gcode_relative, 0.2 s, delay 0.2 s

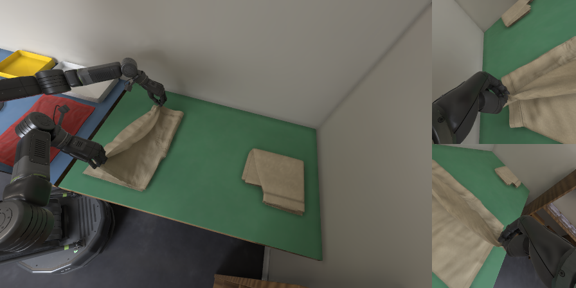R 461 -58 161, 1 0 -100, 88 -48 1, 0, tips 15 54 118, 22 54 125, 3 57 125, -12 50 122, -27 52 110. L 752 231 84, 1 0 -100, -89 45 -1, 0, tips 16 -51 119, 22 -59 126, 4 -56 125, -12 -50 122, -27 -52 109. Base. Camera 670 -542 885, 29 46 -84, 92 -38 11

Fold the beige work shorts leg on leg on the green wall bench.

T1 G91 G1 X-8.9 Y6.7 Z-4.7 A-0.7 B-1.5 C-0.4 S0.0
T2 G91 G1 X-2.5 Y2.4 Z-1.7 A-1.0 B-1.9 C-0.3 S0.0
